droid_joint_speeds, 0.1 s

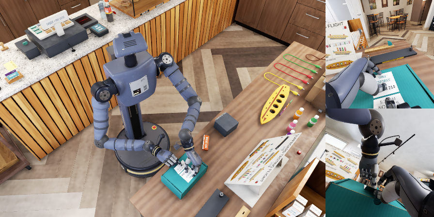R joints 18 24 -45 103 -66 -32 101, 605 -54 111, 84 33 -44, 47 -2 88, 9, tips 14 28 124, 15 61 125, 6 44 74, -10 41 65, -21 39 59. L joints 56 11 -58 81 17 -66 82, 680 -34 102, 22 -43 -87, -95 -28 -10, 16, tips 15 -25 125, 15 -67 126, 7 -44 74, -10 -40 66, -21 -39 60. Torso joints 684. Base. Camera 1031 -444 1349, -52 35 -78, 58 82 -2

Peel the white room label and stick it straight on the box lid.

[-0.02, 0.01, 0.00, 0.03, 0.01, -0.01, -0.02, 0.96, 0.002, 0.016, -0.001, 0.000, 0.000, 0.000, 0.000, 0.000, 0.000, 0.000, 0.000, 0.000, 0.000, 0.000, 0.000, 0.00, 0.00, 0.00, 0.00, 0.00, 0.00, 0.00, 0.82, -0.010, 0.000, 0.001, 0.000, 0.000, 0.000, 0.000, 0.000, 0.000, 0.000, 0.000, 0.000, 0.000, 0.000, 0.000, 0.000, 0.000, 0.000, 0.00]
